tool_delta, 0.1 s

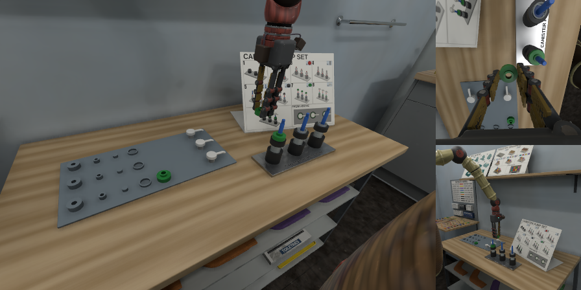R 143 231 535, 0 100 1, 49 1 -87, 35. Base. Camera 397, 3 57 82, 100 -6 0

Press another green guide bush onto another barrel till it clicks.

R542529483499501500490 B500500500
